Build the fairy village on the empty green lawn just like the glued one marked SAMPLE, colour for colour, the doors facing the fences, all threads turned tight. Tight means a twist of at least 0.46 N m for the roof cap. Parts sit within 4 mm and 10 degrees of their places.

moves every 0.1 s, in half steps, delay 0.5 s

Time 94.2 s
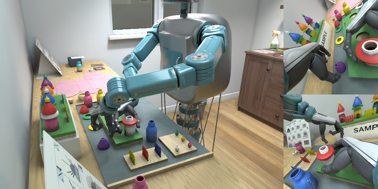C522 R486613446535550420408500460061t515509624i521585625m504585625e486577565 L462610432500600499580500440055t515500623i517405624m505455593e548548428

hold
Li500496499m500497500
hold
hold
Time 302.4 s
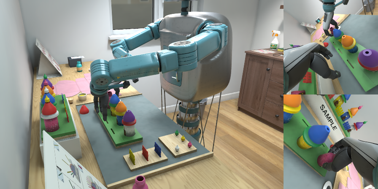C522 R459610509490596525408500461036t515519624i520569624m504571625e468557578 L460597447500600500539500408060t516491625i521416626m504416626e535539435

hold
R504514498503500500500
R503510497506500500500t507530491i500483496m501489496
R503504497508500499500
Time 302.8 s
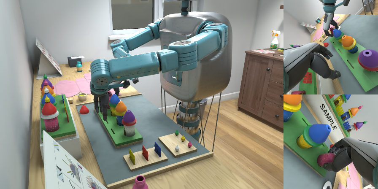C522 R459610509490596525408500461036t514519624i520569624m504571625e468558578 L460597447500600500539500408060t516491625i521416626m504416626e535539435

R504508498507500501500e503492487
R503514500
R500518500t504529492
R500520500
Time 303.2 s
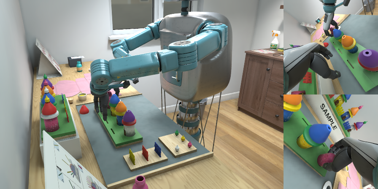C522 R459610509490596526408500461036t514519624i521569624m503571625e468558577 L460597447500600500539500408060t516491625i521416626m504416626e535539435

hold
hold
Rt504528493i499484496m501491498
hold
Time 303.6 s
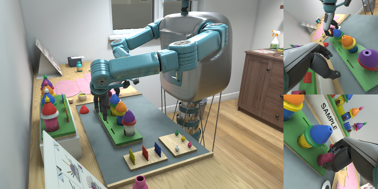C522 R459610509489595528408501462036t515519624i521569625m504571625e469556576 L460597447500600500539500408060t516491625i521416626m504416626e535538435

R504512498503498500500t504527493
R506506500t506525494i500484496
R507504498504498498500
R506508500t506524494i499485496
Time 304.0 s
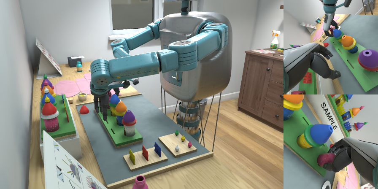C522 R459610509489595528408501462036t513520624i521569625m503572625e469556576 L460597447500600500539500408060t516491625i521416626m504416626e535539435

R506514500
R504518501
Rt505525494i500484496
R504514498501500498500
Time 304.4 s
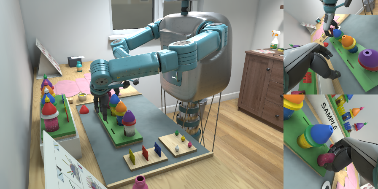C522 R459610509488595530408501461036t513520624i522570625m504572626e469556575 L460597447500600500539500408060t516491625i521416626m504416626e535539435

Rt506526493m501490496
R506514500
R506514500
R506510500503498500500t507527493i499483495m500489496
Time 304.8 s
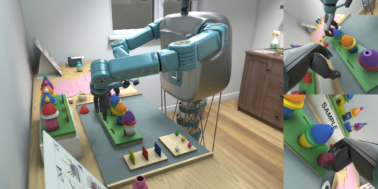C522 R459610509488595530408501461036t512520624i521570625m504572626e469556575 L460597447500600500539500408060t516491625i521416626m504416626e535538435

R507506498506498502500t507528493
R507506498i499482495
R504512498502500501500
R503516500
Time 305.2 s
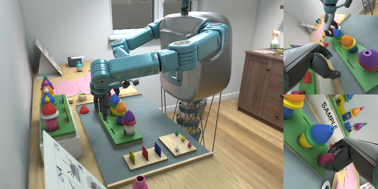C522 R459610509488595530408501462036t512520624i522570625m504572625e469556575 L460597447500600500539500408060t516491625i521416626m504416626e535539435

R504516501
hold
hold
hold
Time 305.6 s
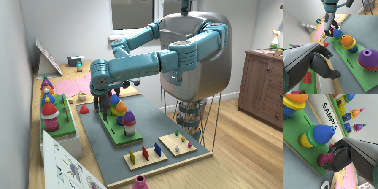C522 R459610509486594532408499461036t513520624i522569625m503572625e470556573 L460597447500600500539500408060t516491625i521416626m504416626e535539435

R504508498503500497500
R504504498
R503508500
R503514500
R503518500
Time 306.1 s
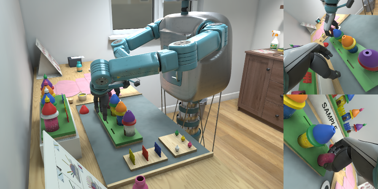C522 R459610509486594531408499461036t513520624i521569625m503572625e470556574 L460597447500600500539500408060t516491625i521416626m504416626e535539435

hold
hold
hold
R506512500503498497500
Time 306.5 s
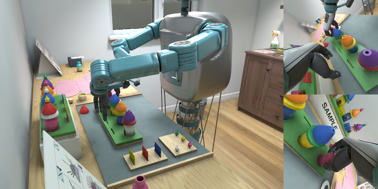C522 R459610509486594532408500461036t513520624i522569625m503572625e470556573 L460597447500600500539500408060t516491625i521416626m504416626e535539435

R506508500
R504504498
R503508500500500497500
R503514500
R503518500
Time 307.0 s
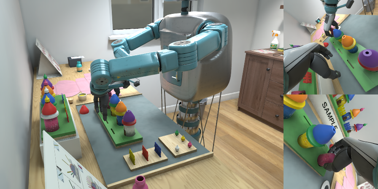C522 R459610509486594532408500461036t512520624i521569625m503572625e470556573 L460597447500600500539500408060t516491625i521416626m504416626e535539435

hold
hold
Rt508528493i499483496
R506512500
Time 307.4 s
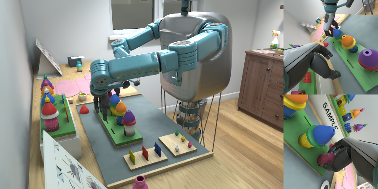C522 R459610509487594532408501461036t513520624i522569625m503572625e470556573 L460597447500600500539500408060t516491625i521416626m504416626e535539435

R506506500504498498500
R504506498
R503510500503500500500
R502516501t506526493i499483495
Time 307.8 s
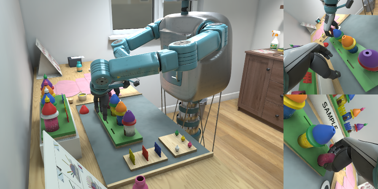C522 R459610509487594532408500462036t512520624i521569625m503572625e470557573 L460597447500600500539500408060t516491625i521416626m504416626e535538435

R502520501
hold
R504516498
Rt507528493m502490497
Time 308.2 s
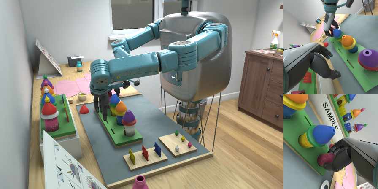C522 R459610508487593533408501461036t514520624i521570625m503572625e470556573 L460597447500600500539500408060t516491625i521416626m504416626e535539435

hold
Rt504528492m501491497
R504512498504498498500
R505506497507498501500
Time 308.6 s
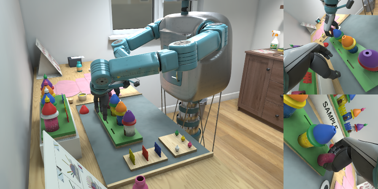C522 R459610509486593533408500461036t513519624i521569625m503572625e470557573 L460597447500600500539500408060t516491625i521416626m504416626e535538435

R505506497507500501500
R503512500
R502516501
R502518501501498498500
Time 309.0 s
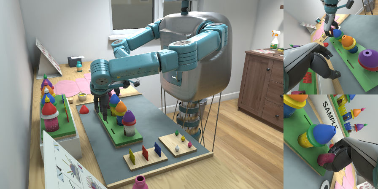C522 R459611509486593534408500462036t512520624i521569625m503572625e470557572 L460597447500600500539500408060t516491625i521416626m504416626e535539435

hold
hold
R506514500t508527493m501489497
hold
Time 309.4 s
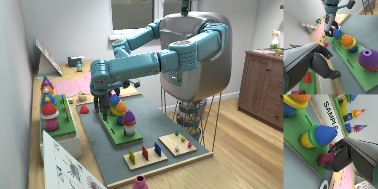C522 R459610508485592537408501462036t512520624i521570625m503572625e471556571 L460597447500600500539500408060t516491625i521416626m504416626e535538435

R506512500
R508508499502500501500
R508506499502500504500
R508510499
R504516501502498501500t507526494
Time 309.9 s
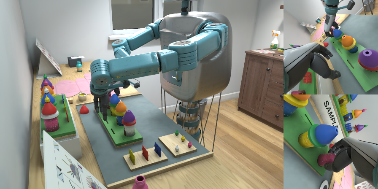C522 R459611508485592537408501461036t511520624i521569625m503573626e471556571 L460597447500600500539500408060t516491625i521416626m504416626e535539435

R504518501
hold
hold
R504514498
